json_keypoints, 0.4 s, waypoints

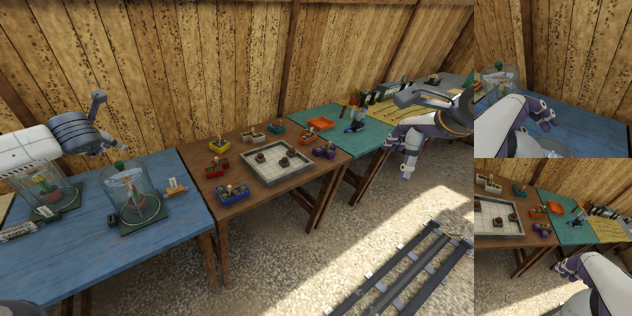R 581 -229 384, 0 0 -100, 100 0 0, 96, tips 15 -12 123, 21 106 124, 4 106 125, -13 107 122, -28 104 102. L 504 546 320, 63 -2 -77, -5 -100 -1, 52, tips 15 -13 124, 24 -81 126, 6 -80 125, -10 -40 66, -22 -39 59. Base. Camera 132 25 664, 75 23 -61, 29 -96 0
{"right": {"points": [581.4, -228.6, 504.4, 523.4, -228.6, 384.3, 639.4, -228.6, 384.4], "thumb": [15.0, -12.0, 123.1], "index": [21.1, 105.6, 124.2], "middle": [4.0, 106.3, 125.3], "ring": [-12.5, 106.7, 121.6], "little": [-28.1, 104.4, 102.2]}, "left": {"points": [428.2, 549.3, 412.5, 502.3, 510.3, 319.3, 506.0, 582.4, 320.1], "thumb": [15.1, -13.4, 124.4], "index": [24.0, -80.7, 125.6], "middle": [6.0, -80.5, 125.3], "ring": [-9.9, -39.9, 65.9], "little": [-21.6, -39.4, 59.3]}, "base": [0.0, 0.0, 0.000]}

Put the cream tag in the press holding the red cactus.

{"right": {"points": [581.6, -228.7, 503.9, 523.6, -228.7, 383.9, 639.6, -228.7, 383.9]}, "left": {"points": [428.2, 549.3, 412.0, 502.3, 510.5, 318.8, 506.0, 582.5, 319.6], "thumb": [15.2, -12.7, 124.2], "index": [24.0, -80.6, 125.6], "middle": [6.0, -81.1, 125.2], "ring": [-9.9, -39.9, 65.8], "little": [-21.5, -39.5, 59.0]}, "base": [-7.0, 7.2, 0.036]}
